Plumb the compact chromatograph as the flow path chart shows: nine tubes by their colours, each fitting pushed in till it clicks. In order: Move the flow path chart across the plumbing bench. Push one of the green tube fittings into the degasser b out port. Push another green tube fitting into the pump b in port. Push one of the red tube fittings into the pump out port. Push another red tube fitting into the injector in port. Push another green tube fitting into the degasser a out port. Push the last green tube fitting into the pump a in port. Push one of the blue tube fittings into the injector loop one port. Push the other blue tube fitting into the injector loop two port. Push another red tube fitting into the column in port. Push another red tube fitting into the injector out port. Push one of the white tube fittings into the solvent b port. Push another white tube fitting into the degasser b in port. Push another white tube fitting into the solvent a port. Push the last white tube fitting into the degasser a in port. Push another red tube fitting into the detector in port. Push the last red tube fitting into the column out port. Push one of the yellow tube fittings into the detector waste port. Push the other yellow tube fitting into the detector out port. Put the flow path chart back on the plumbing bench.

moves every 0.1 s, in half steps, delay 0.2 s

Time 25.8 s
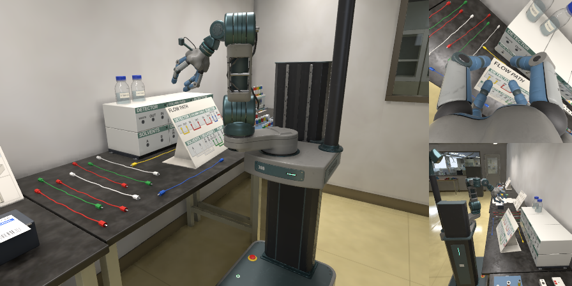C517 R464520544436574522550518585061t500460658i539500657m500540658r461500657e519478470

R504510548523470476500
R504512557527466474500
R505514562527460471500
R506514563528456468500
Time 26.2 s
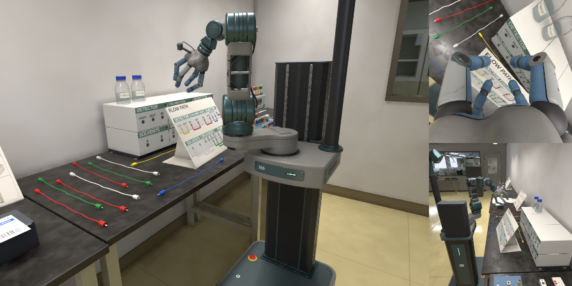C517 R465523555444580522532496595061t500460658i539500657m500540658r461500657e520476479

R505514566527452467500
R505514566527448467500e501500568
R504516569524444466500e504500573
R507516570522440465500e503500576
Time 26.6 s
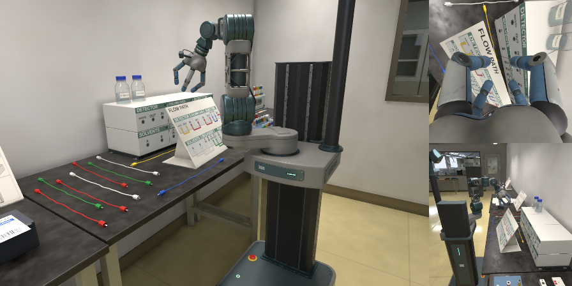C517 R466526568457587522493473596061t500460658i539500657m500540658r461500657e519476493

R503512558519436464500e499498576
R500512553517434465500e499500572
R501512552514434467500e498502570
R500512546510434469500e497504568
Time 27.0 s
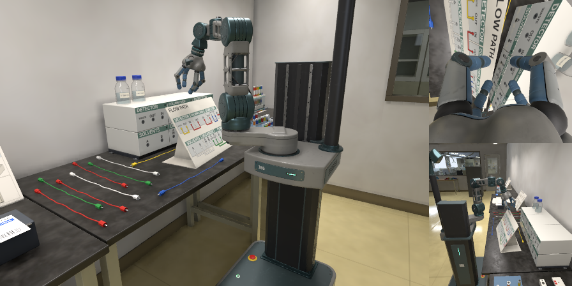C517 R467529581471594518445468577061t500460658i539500657m500540658r461500657e520476509

R500510537508436473500e497504564
R499508531504436475500e496504559
R499508523501438477500e495504558
R498508517498442480500e494504551
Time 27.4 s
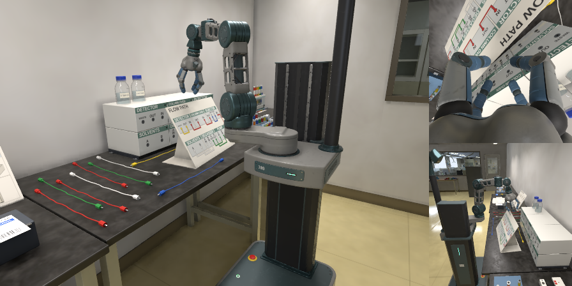C517 R468532590484598513411480541061t500460658i539500657m500540658r461500657e519476524

R497506511497446483500e495504544
R497504506496450484500e496506539
R499504503495456487500
R498504501495460491500e497504527
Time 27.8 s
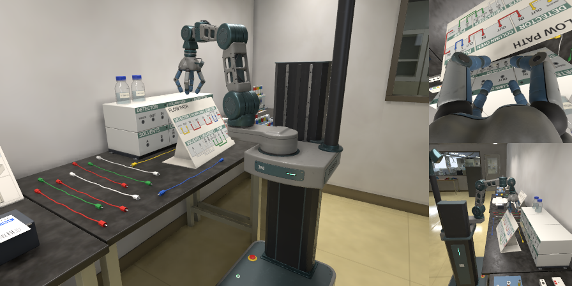C517 R468533592494600506400494502061t500460658i539500657m500540658r461500657e517477534

R497504499496466493500
R499502498494474494500
R498502497495482496500e502504515
R501502497498488497500
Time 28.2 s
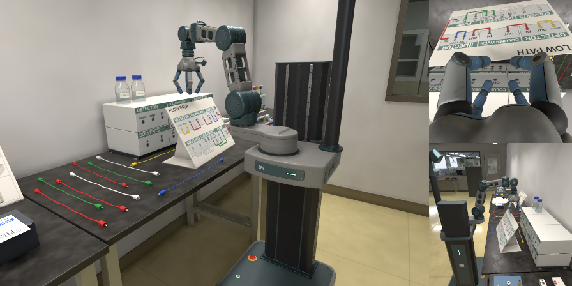C517 R467534592499600501403499477061t500460658i539500657m500540658r461500657e516478538

hold
R500500500500498500500
hold
hold
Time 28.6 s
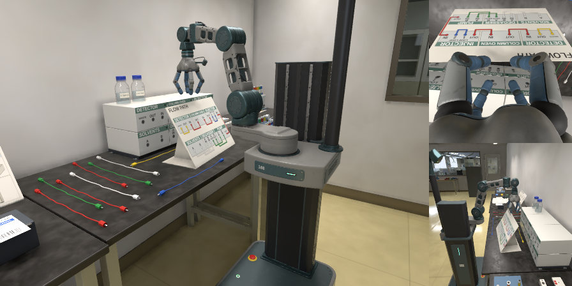C517 R468534592500600500404500472061t500460658i539500657m500540658r461500657e517479540

hold
R499504498
R499514489
R497532479
R499548466
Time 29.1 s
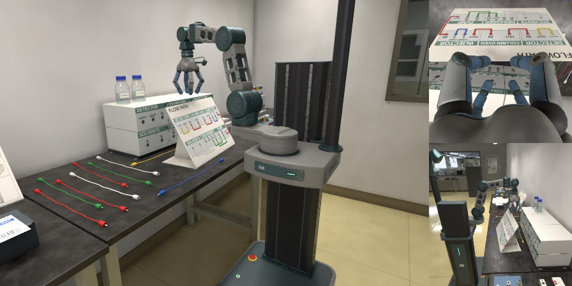C517 R467535592500600500404500472061t500460658i539500657m500540658r461500657e517478539

R502558458
R505560456500498500500
R506550462
R505530476
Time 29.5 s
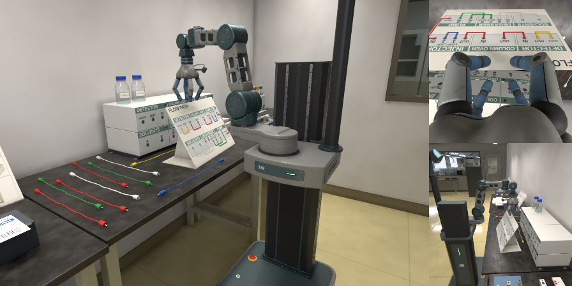C517 R467545584500600500404500472061t500460658i539500657m500540658r461500657e519477533

R504510491
hold
R500500500
hold
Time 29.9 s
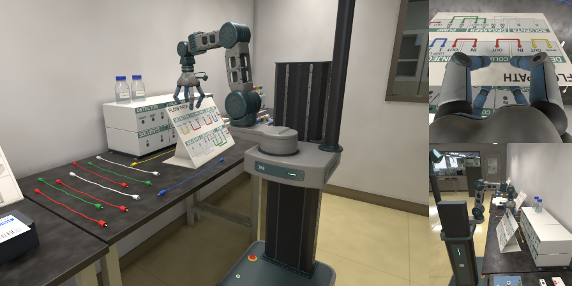C517 R468551580500600500404500471061t500460658i539500657m500540658r461500657e520477531

Rt500503500i499500500m500499500r502500500
Rt500505502i495500500m500496501r504500501
Rt500505502m500491498r508500498
Rt500509500i495500501m500491498r509500498
Rt500512498i495500500m500490497r509500497
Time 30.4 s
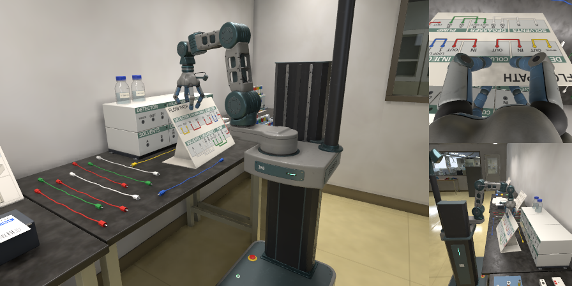C517 R468551580500600500404500471053t500464659i536500657m500536658r465500658e520477531

Rt500512497i496500500m500492498r507500498
Rt500512497m500493498r507500498
Rt500511497m500493499r506500499
Rt500510497m500493499r506500499
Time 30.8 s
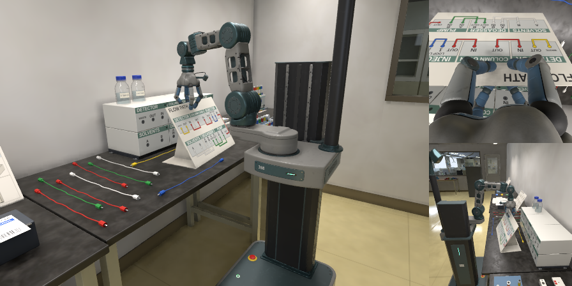C517 R468551580500600500404500471029t500479656i531500658m500526655r474500655e520477531

Rt500510497m500493499r506500500
Rt500510496m500493497r506500499
Rt500510496m500491496r506500498
Rt500511495r507500497
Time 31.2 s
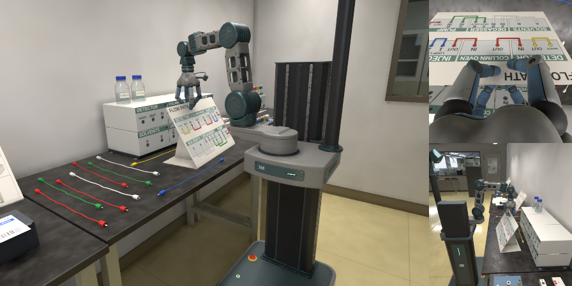C517 R468551580500600500404500471014t500489654i531500658m500521655r479500655e520477531

Rt500510495
R499500498
R507492496
R525478488
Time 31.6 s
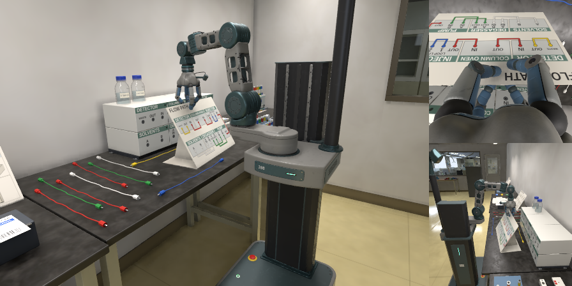C517 R469551580501600500404501471013t500489654i531500658m500521655r479500655e520477531

R550458479
R570446465
R580442458
R578446454
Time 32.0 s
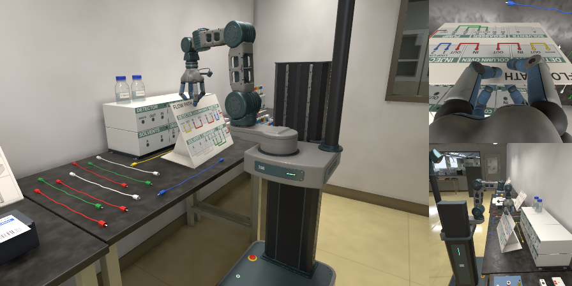C517 R478544576500600500404500471007t500493652i531500658m500519654r481500654e528476524

R568458458t500504498m501494497
R549472468m501496498
R527486483m501498499
R510494494m501499500
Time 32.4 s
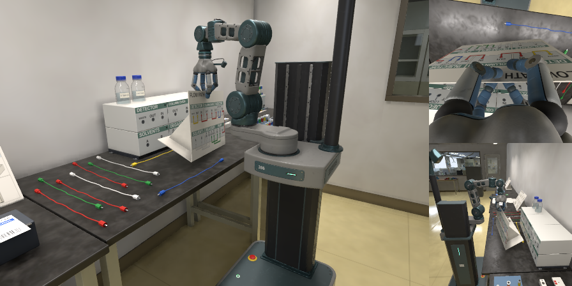C517 R491535568499600501404499471005t500493653i531500658m500517653r480500655e539477514

hold
hold
hold
R506498503500510500500
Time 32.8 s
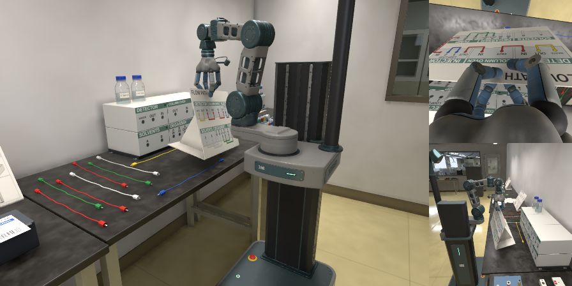C517 R493534567500600500404500471006t500493653i531500658m500518654r480500655e540477513

R525498516500534500500
R550500527500566500500
R568500535500592500500m500497499
R577500535500600500500m500497499
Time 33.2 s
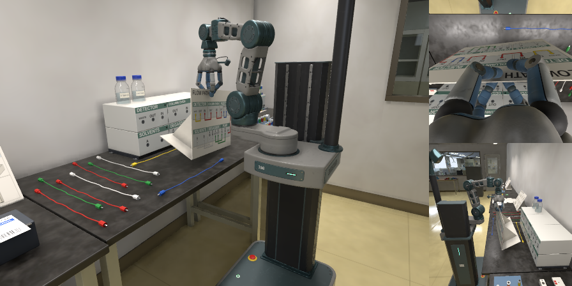C517 R498535570500600500400500495005t500493653i531500658m500516653r480500655e540478512

R568502528500590500500m500497498
R549506518500564500500m500496498e490502490
R524506510502532499500m500495497r504500498
Rm500494497
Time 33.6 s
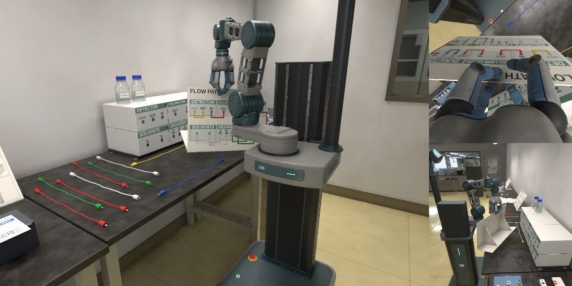C517 R511534576500600500416500554005t500493653i531500658m500517654r481500654e539478510

R498500501500500500500
hold
hold
hold
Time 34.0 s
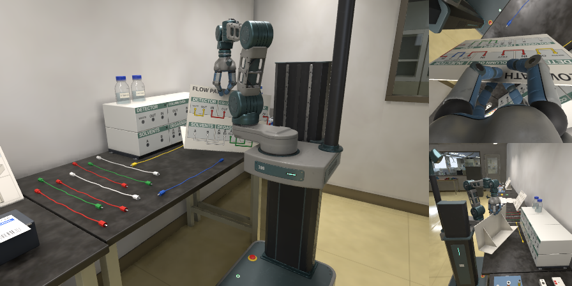C517 R512535577500600500418500558004t500493653i531500658m500516653r481500654e538478510

R501498502500504500500
R499496507500514500500
R498494517500528500500
R498492526500540500500
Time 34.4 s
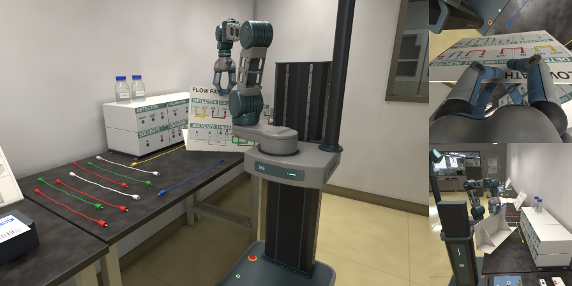C517 R512535577500600500421500561004t500493653i531500658m500516653r480500654e538478511

R499492535502552499500
R498492542503562501500e487494535
R500492548502572499500e488494541
R503494555500580500500e484494545
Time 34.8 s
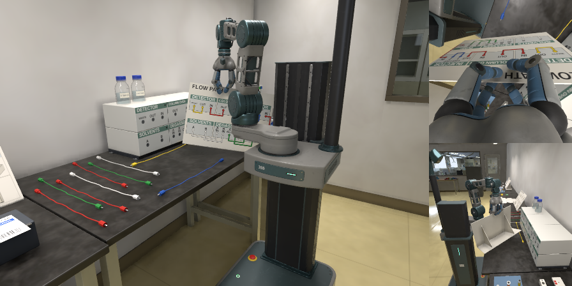C517 R512533584500600500448500585004t500493653i531500658m500516653r480500654e534476517

R505494559500586500500e482496549
R506494561502592499500e484500553
R508496564502594499500e485502554
R511502565502594499500e487506555
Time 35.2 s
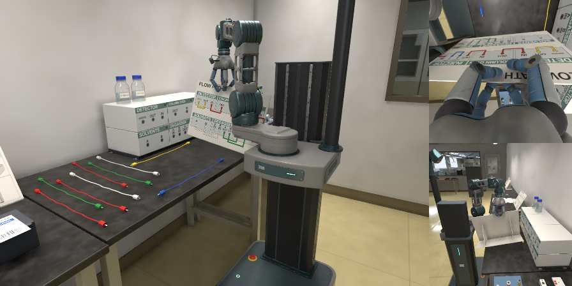C517 R512532597500600499507501600004t500493653i531500658m500516653r480500655e531476528

R515506563502592499500e489508554
R516508557502588499500e492510551
R516508553502582499500e494512547
R516510549502574499500e496512541
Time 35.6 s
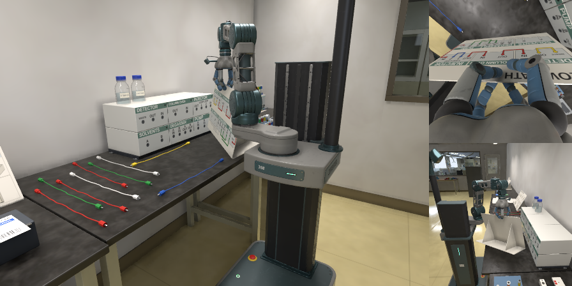C517 R515533610500600499568501574004t500493653i531500658m500516653r480500654e528477540

R514510542502566499500e497512536
R512510534502554499500e499512528
R512508525502542499500
R510506517502530499500
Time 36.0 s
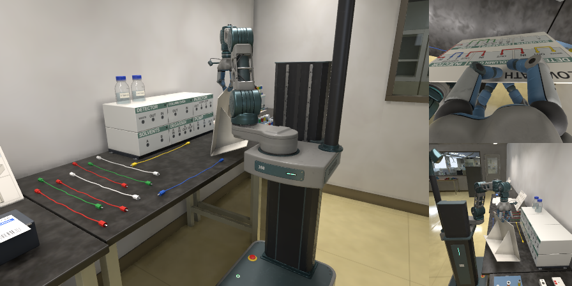C517 R518535619500600499594500534004t500493653i531500658m500516653r481500654e527480549

R505502509502516499500
hold
hold
R500500500500500500500
